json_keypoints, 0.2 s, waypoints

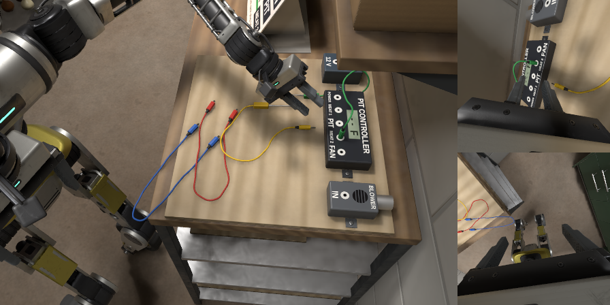R 324 -106 1194, 0 0 -100, 0 -100 0, 110. L 544 414 979, 77 10 -63, -60 -21 -77, 34. Base. Camera 667 -175 1667, -28 48 -83, 89 45 -4
{"right": {"points": [324.0, -106.5, 1313.7, 324.0, -41.4, 1193.7, 324.0, -171.4, 1193.6]}, "left": {"points": [452.4, 401.2, 1054.9, 528.0, 408.1, 958.0, 560.9, 419.5, 999.9]}, "base": [0.0, 0.0, 0.000]}

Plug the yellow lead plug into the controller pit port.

{"right": {"points": [324.0, -106.4, 1313.6, 324.0, -41.3, 1193.7, 324.1, -171.3, 1193.6]}, "left": {"points": [450.9, 399.9, 1059.9, 521.0, 418.3, 960.5, 557.7, 411.7, 1000.1]}, "base": [-0.2, 0.0, 0.000]}
